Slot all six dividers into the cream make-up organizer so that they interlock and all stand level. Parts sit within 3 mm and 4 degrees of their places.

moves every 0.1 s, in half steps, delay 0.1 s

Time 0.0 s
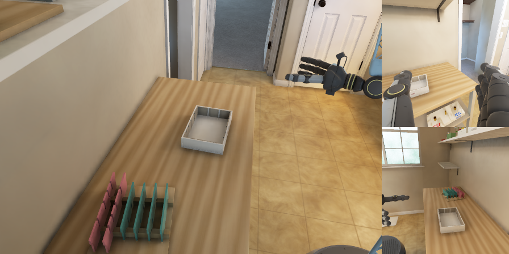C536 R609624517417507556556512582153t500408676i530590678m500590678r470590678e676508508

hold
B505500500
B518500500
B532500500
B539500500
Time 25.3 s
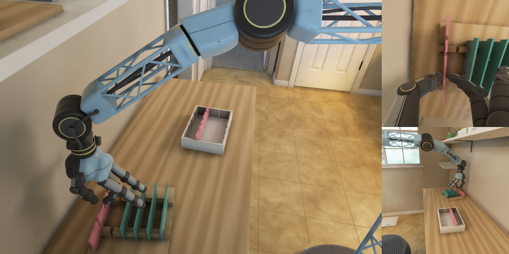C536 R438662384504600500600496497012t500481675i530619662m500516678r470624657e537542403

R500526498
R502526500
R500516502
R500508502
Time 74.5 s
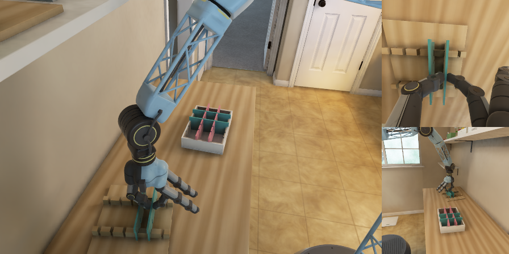C536 R474668385504600500600496497000t500488675i530621661m500510677r470626655e542513417

R500430500
R505410509500498500500
R516410538500486498500
R532428570500472498500e538438553
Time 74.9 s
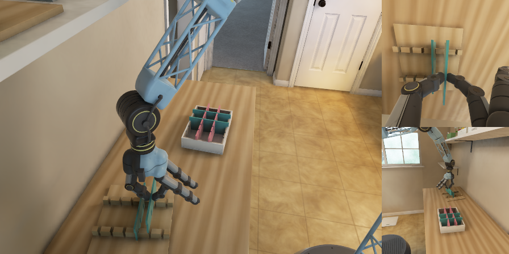C536 R474656386504600500600496498000t500488675i530620661m500510677r470626655e545504419

R543452596502464498500
R546466602502462498500
R548478602502460498500
R548484604502458498500
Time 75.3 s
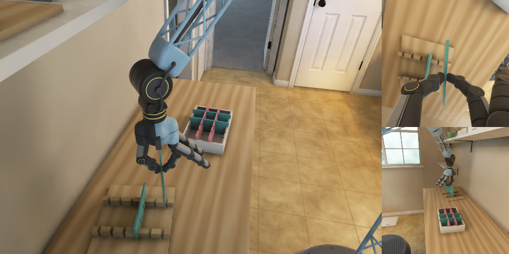C536 R482645403504600502598495520000t500488675i530620661m500510677r470626655e554492431

R548488606502458498500
R548490606502460498500
R548494606502460498500e549484564
R548496606502460498500
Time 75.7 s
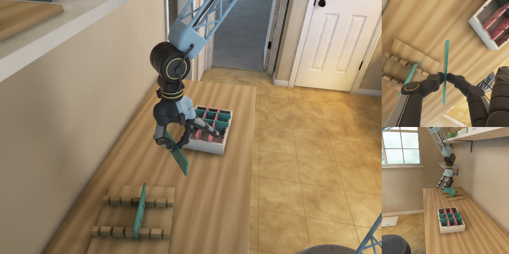C536 R491642424504600505588494548000t500488675i530620661m500510677r470626655e564488446

R548498604502460500500
R548500604502460500500
R548502606504460500500
R548504604504460500500
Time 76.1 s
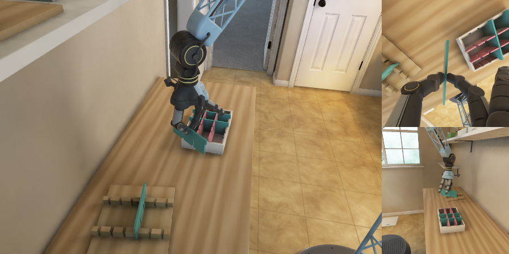C536 R501642446502600507570493571000t500488675i530620661m500510677r470626655e575486459

R548506604502460500500
R548510604502460500500
R547514600502462502500e556510551
R542518591502466502500
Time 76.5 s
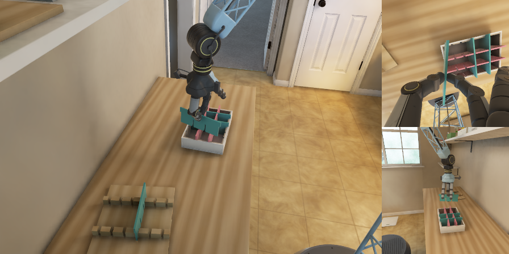C536 R511643467500600509547492588000t500488675i530620661m500510677r470626655e587487472

R534522574502472502500
R526526555502478500500
R514526532502488500500
R505522511
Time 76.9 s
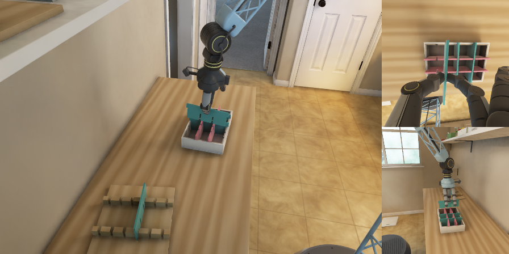C536 R518647483497599510528492596000t500488675i530620661m500510677r470626655e596491480

R500512500
hold
R500500500
R500500500500498500500
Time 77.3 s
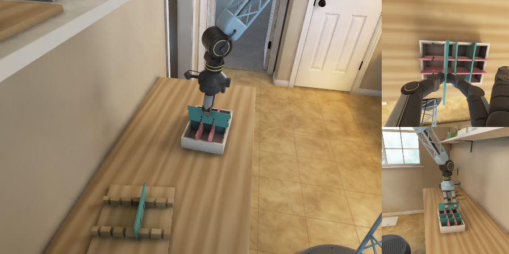C536 R519651485497599510526491596000t500488675i530620661m500510677r470626655e596493481

hold
hold
hold
R500500500498500502500
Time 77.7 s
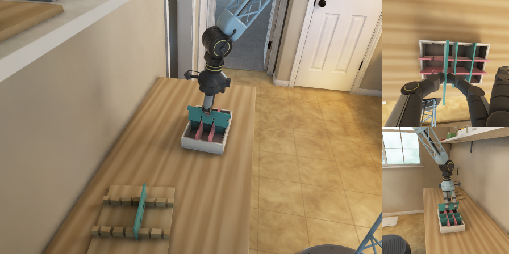C536 R519651485497599510525491596000t500488675i530620661m500510677r470626655e596493481

R498502500498498502500
R500504500498498502500
R500506500
R500508500
